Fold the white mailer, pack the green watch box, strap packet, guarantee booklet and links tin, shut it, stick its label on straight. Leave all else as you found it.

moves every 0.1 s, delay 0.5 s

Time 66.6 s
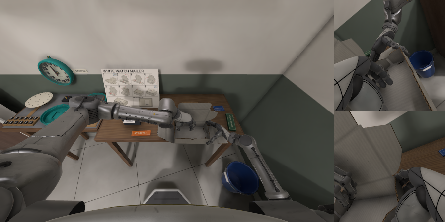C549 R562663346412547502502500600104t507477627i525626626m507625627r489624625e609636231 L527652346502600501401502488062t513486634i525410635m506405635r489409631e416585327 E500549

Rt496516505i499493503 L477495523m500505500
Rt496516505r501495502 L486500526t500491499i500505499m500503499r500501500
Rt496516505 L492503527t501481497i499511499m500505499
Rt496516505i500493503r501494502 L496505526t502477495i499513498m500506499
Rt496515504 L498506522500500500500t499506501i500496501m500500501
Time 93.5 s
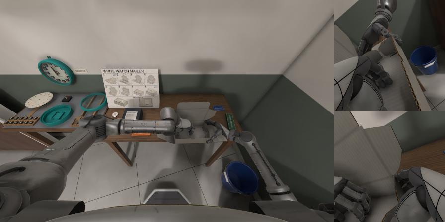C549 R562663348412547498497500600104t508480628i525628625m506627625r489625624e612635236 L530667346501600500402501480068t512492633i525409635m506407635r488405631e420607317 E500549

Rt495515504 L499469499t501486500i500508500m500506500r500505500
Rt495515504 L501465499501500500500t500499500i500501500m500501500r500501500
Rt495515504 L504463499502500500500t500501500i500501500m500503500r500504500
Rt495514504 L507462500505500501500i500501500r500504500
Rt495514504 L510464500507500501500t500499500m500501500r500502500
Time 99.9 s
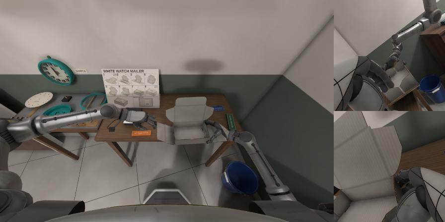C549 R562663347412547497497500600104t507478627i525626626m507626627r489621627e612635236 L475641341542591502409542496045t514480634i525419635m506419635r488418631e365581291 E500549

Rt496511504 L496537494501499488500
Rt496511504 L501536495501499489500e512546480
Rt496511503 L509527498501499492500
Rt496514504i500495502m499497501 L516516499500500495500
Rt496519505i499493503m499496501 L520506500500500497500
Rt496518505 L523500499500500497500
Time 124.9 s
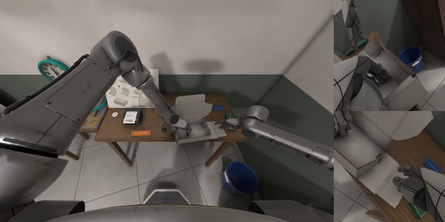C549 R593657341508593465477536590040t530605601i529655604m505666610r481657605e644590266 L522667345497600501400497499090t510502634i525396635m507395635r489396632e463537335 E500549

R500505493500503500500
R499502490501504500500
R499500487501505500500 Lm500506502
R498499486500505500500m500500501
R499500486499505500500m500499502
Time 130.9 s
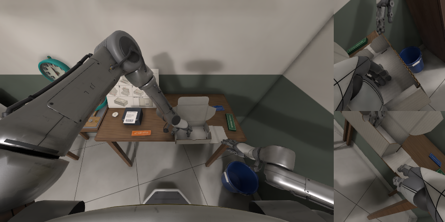C549 R597666302505599486468515594039t530605601i529655604m505665610r481657605e653577225 L523667345496600500400496498087t510501634i525397636m506400635r489396632e466537335 E500549

R499501518 Li501500500
R499494516 Lm500486502
R501489513 Lm500485501
R503486510501497500500r500501499 Lm500484501
R506485509502494501500m499501499r499501498
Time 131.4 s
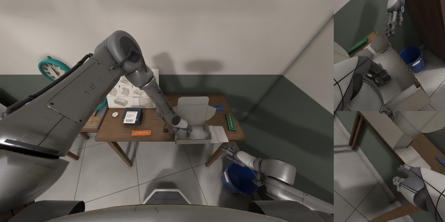C549 R599677300503600492461508592039t530605601i529655604m505665610r481657605e650582216 L523667345496600501400496497087t510501634i524396635m507400635r489396632e466537335 E500549

R511485510503490502500r499501498 Lt500501500m500484501
R514485512504485503500r500500499
R516485514505480504500m500503496r500500501
R516485514505478505500 Lm500498501
R512488512504483504500m500505495r500500501 Lm501501502
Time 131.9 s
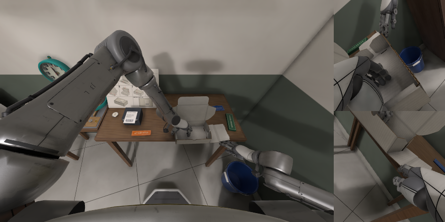C549 R600672307503600493457507590039t530605601i529655604m505664612r481657605e652578224 L523667345497600501400497497089t510501634i525396635m506395635r489396632e466537334 E500549

R507490508503490502500m500505495r500500499 L498507498m501504502
R503494504502493502500m499504495r500502498 Lm500506502
R501495503502493502500m500501499 Lm500508502
R503494504502494502500m501499501r500501498 Lm500510502
R503494504501494501500m501504494r500502498 Lm500512502
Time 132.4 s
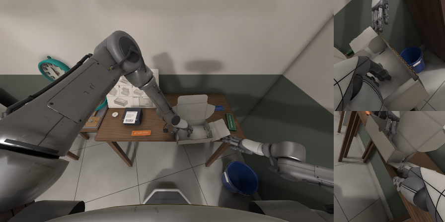C549 R607666313499600500432499573038t530605601i529655604m505663612r481657605e656560237 L523667345497600501400497497095t510502634i525396635m506385635r489396632e465537334 E500549

R502495504501493501500 Lm500513502
R500492507502488503500m501506492r500501498 Lm500515502
R499488512503482505500r500502497 Lm500516502
R494486515503478506500 Lm500518502
R489488515502479506500r499502497 Lm501519502
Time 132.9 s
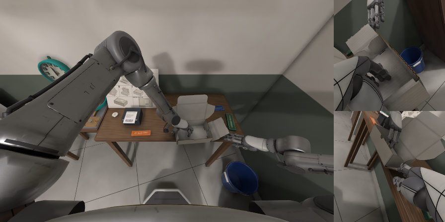C549 R609663317495600504423494563038t530605601i529655604m504663613r481655607e654544253 L523667344497600501400497498094t510502634i525396635m506387634r489396632e465537334 E500549

R483490512502483506500m502501498e495507521 Lm500520502
R477491510501487505500e497509514 Lm500520502
R476494506501492503500e498508510 Lt500499500m500520502
R478496503501496502500m501500500r500503496e497504511 Lm500520502
R486498500e498501507
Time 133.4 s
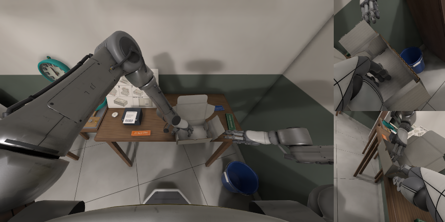C549 R607658323486599506408485537041t530605601i529655604m504668607r481655608e651541266 L524667344497600501400497498093t510502634i525396635m506390634r489396632e465537334 E500549

R497498500500500500500m500500501e500501500 Lt500498501m500509502
R513499498499503499500m500500501r500503496e502501494 Lm500504502
R527499495499506498500m500501499e503497489 Lm500499502
R535499493499508497500m500499501 Lm500495502
R536498491499509496500m500499501 Lt500497500m500493502
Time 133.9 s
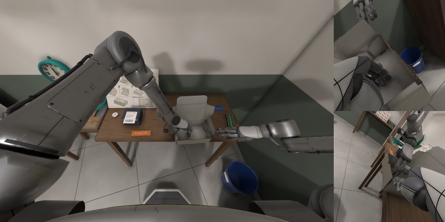C549 R597655326480598505405479524040t530605601i529655604m505667607r481654609e650543270 L523667344497600501400497498086t510503633i525396635m506404635r489396632e465537334 E500549

R530498492499509496500m500499502 Lm501490502
R520498494499507497500m499499501 Lt500497500i500501500m501488502
R510499496 Lm501486502
R504499499500501499500 Lm501484503
Li499502501m500482502
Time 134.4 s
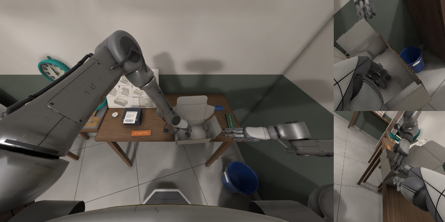C549 R609655324483598505407482532040t530605601i529655604m505667608r481653609e651542266 L523667344496600501400496498084t510503634i525396635m506409635r489396632e466537334 E500549

Lm500480502
Lm500478501
Ri500500501 Lt500501500i500501500m500476501
Rt497488512i499494508m500497504r500502497 Lm501474500
Rt490456530i498485515m501484514r501496504 Lm501474500
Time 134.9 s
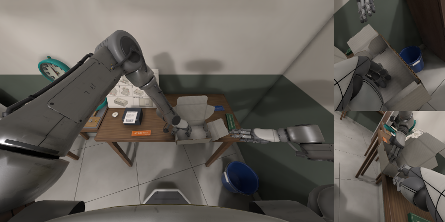C549 R617654322487599506409486540039t530605601i529655604m504665610r481653609e653539261 L523667345496600501400496497083t510500634i525396635m507407635r489396632e466536334 E500549

Rt484419535i497469524m502471520r504486512 Lt500501500m501477500
Rt483406522i497469521m502457520r506470518
Rt487424505m501467513r506468515 Lm500492500
R499499499i499485507m500478506 Lm500499501
Rt497480496m500490502 Lm500506502
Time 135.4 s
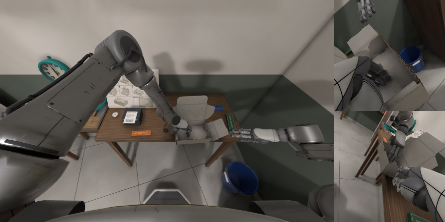C549 R617654322487599506409486540043t529599607i529652608m504664612r481653610e653539261 L523667345496600501400496497088t510501634i525397636m507397635r489396632e466536334 E500549

Rt499493498m500494500r500497500 Lm500509502
R500499501500499500500t500499500i500495502m500495500r500496500 Lm500513502
R501498507500496500500t500504501i500495502m500498500r500496500 Li501499500m500514502
R502496514500492500500t500513503i499491502m500497500r500495500 Lm499517502
R503495517500490501500t500502500i500497500r500498500 Lm499519502
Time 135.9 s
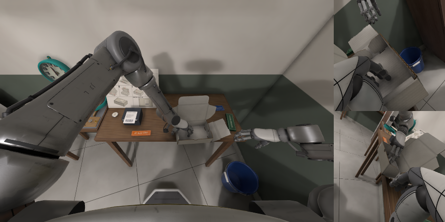C549 R617654322487599506409486540104t509493634i525615634m506615636r489615631e652539260 L523667344497600500400497498098t510502634i525397635m507379634r489396632e465537334 E500549

R504494517500490501500t500500499i500498499m500496499r500495500 Lm499521502
R504494516500490501500t500498499i500499499m500496500 Lm499521501
R503494517500489500500t500502500i500497500m500495500r500495500 Li501497500m500520501
R503495517500489501500t501504500i500496500m500495500r500496500 Li500498500m500519501
R503495517500490501500i500496500m500495500r500495500 Lm500516501
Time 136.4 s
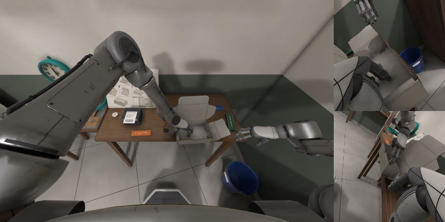C549 R618653327486599505406485531093t510499635i525605637m506610636r489609631e651540265 L523667344497600500400497498094t510502634i525398636m507385634r489396632e465537334 E500549

R503496516500491501500i500496500m500495500r500496500 Lm500513501
R502496515500491501500t501503500i500496500m500495500r500495500 Lm500511502
R500497514500492503500t501504500i500496500m500495500r500496500
R498499512500493504500i500496500m500495500r500495500 Lm500507502
R496501509500495506500t501504500i500496500m500495500r500496500 Li499500500m500506502
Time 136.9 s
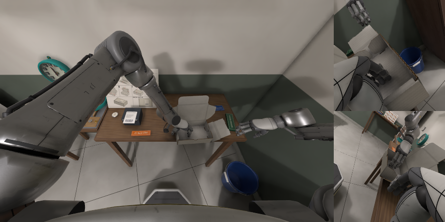C549 R620651334484599502402484515088t510499634i525602636m506604635r489603631e649543274 L523667344497600500400497498089t510502634i525396636m506398634r489396632e465537334 E500549

R493503507500497508500t501504500i500496500m500495500r500495500 Li500501500m500504502
R492505506500498509500i500496500m500496500r500496500 Lm500503503
R491505506500499510500t501504500i500496500m500495500r500495500 Li500501500m500502503
R491506505500499510500t501504500i500496500m500496500r500496500 Lm500501503
R491506505500498510500t501506500i500496500m500495500r500495500 Lm500500502
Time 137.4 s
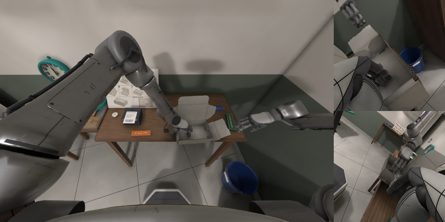C549 R620650342478598500402478500077t511503634i525596636m506596635r489596631e645548283 L524667344497600501400497498087t510502634i525395635m506402635r489396632e466537334 E500549

R491506505500498510500i500496500m500496500r500496500 Lm500500502
R491506505500499510500t501504500i500495500m500495500r500495500 Lm500499502
R490506504500499509500t501504500i500495500m500496500r500496500 Lm500498502
R489507504500499508500t501504500i500495500m500496500r500496500 Lm500497502
R486508503499499507500t501504500i500496500 Lm500496502
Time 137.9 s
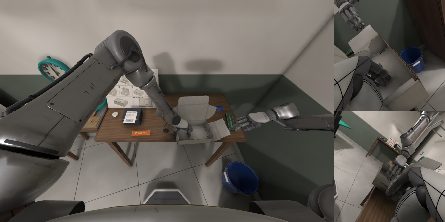C549 R615653345460592498409460497063t512510634i525589636m506588635r489589631e641560290 L523667344497600501400497498087t510502634i525396636m506401635r489396632e466536334 E500549

R482509502499499506500t501504500 Lm500496502
R479507500500499504500t500504500i500497500m500499500 Lm500495502
R478504499500500503500t501511499i500493499m500496499 Lm500494502
R477499498500500503500t501518497i500490498m500496499e498498504
R473498497500499503500t500499500i500503500m500506502 Lm500492502
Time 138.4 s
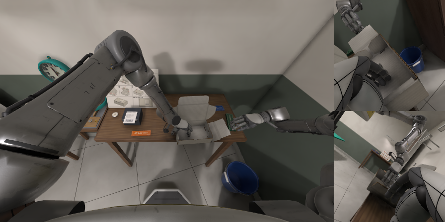C549 R610656348447585497416447495051t513516634i525583636m506583635r489583631e638569293 L523667344497600501400497498087t510502634i525396636m507400635r489396632e466536334 E500549

R473493498500499503500m501508503 Lm500491502
R476489498499500504500m501509503 Lm500491502
R479490498499500505500 Lm500491502
R479492498499500506500t500499500 Lm500491502
R478495498500500506500
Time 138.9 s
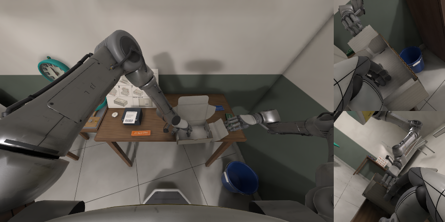C549 R599656348439579496421439494028t515530632i525574634m506576634r489582631e635573296 L523667344496600501400496498087t510502634i525396636m506400635r489396632e466536334 E500549

R478496498500500506500m500499499 Lm500490501
R479497498500500504500 Lm499489501
R480497498500500503500m500499499
R482498498m500499500 Lm499488501
R483499499e497499504
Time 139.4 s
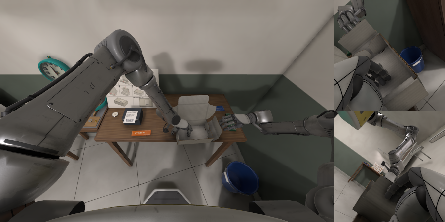C549 R589652347432574495427432495047t514520634i524581635m507584636r489582631e636571295 L523667344497600501400497498088t510502634i525396636m507399635r489396632e466536334 E500549

R484500499i501500500m500498500e497499504 Lm500488501
R485502499e496501505 Lm500487501
R487504498
R488506498 Lm500486501
R489507499500500499500i500501500
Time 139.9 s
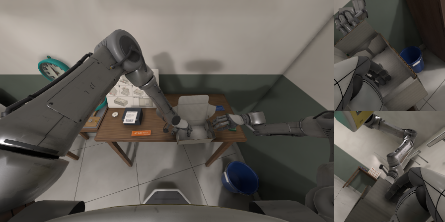C549 R579651346428570495431428495046t514520634i524581635m507583635r489582631e636572295 L523667344497600501400497498088t510502634i525396636m506398635r489396632e466536334 E500549

R489508499500500497500t500501500i500500501r500499500
R491508499500500494500t500504500i499498500m500500501 Lm499485501
R492508499501500490500t501510499i499494499m500498500r500497500
R493507499501500484500t501516497i499490498m500496499r500493500 Lm499484500
R493507499501500480500t500508499i500495499m500497500r500494500
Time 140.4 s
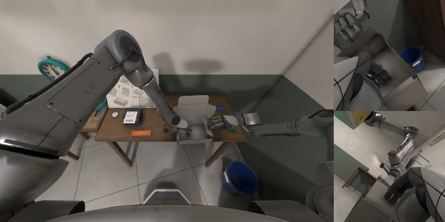C549 R572653346428570495431428495044t514520634i525580635m507580635r489582631e635572297 L523667344496600501400497498088t510502634i525396636m507398635r489396632e466536334 E500549

R494506499501500476500t499502500m500497500r500494500
R493507499502500475500t499500500 Lm500484500
R493508499502500475500t499500500m500499500 Lm500483500
R495508500502500477500t499503499i500498500m500499500r500498500
R496508500501500480500t499504500r499500500e486478519
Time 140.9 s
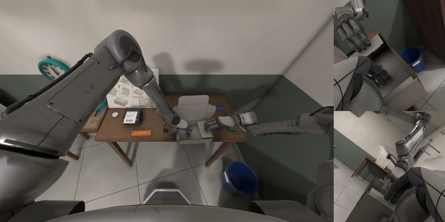C549 R568658345445583496417445494031t515529633i524576635m507577634r489576631e635566298 L523667344496600501400496498089t510502634i525396636m506398635r489396632e466536334 E500549

R497508500501500485500t499504500 Lm500483500
R499506500500500491500t499503500i500498500
R500504500500500495500t500505499i500497500m500498500r500499500
Rt499506499i500496500
Rt499507499i500495500m500497500
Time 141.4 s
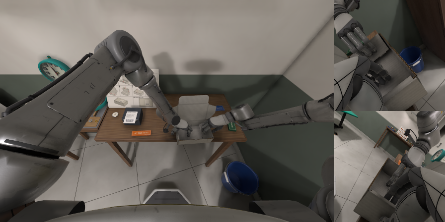C549 R568662345484599499402484493030t515529633i525574634m507575634r489573631e633553304 L523667344496600501400496497089t510502634i525396636m506397635r489396632e466536334 E500549

Rt499508498m500497500r500499500 Lm499482500
Rt500510498i499494499m500496500r500498500
Rt500511497i499494498m500496499
R499500500500500500500t500512497i499493498m500496499
R500500501500501500500t500513496i499493498m500496499r500498500 Lm500487500
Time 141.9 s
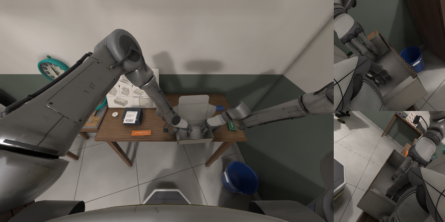C549 R568663345493600500400493494026t515531633i525572635m507573634r488572631e630549306 L523666344496600501400496497089t510502634i525396636m507397635r489396632e467536334 E500549

R500500502500502500500t500514496 Lm500491501
R501500503500502500500t500514496i499492498r500498499 Lm500494501
R501499504500503500500t499515496m499496499r500497499 Lm500499501
R502500505t499516495i499490497m499495498 Lm500502502
R501500505500503500500t500517494m499494498 Lm501506502
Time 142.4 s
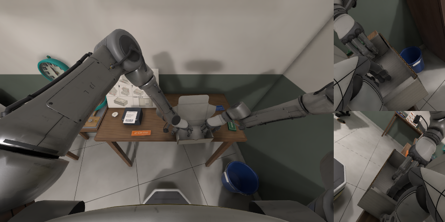C549 R568664345493600500400493494020t516533633i524569634m507570634r488570631e630549306 L523667344497600501400497497093t510502634i525396636m506389635r489396632e466536334 E500549

R501499505t499518494i499490497m500493498 Lm501509502
R501499504501502500500t499519494i499489497 Lm501511502
R501499504501502500500t499520493r500496499 Lm501514502
Rt499521492i499488496m499492497 Lm502516502
Rt500522492i498487496m499491497r500495498 Lm502518502
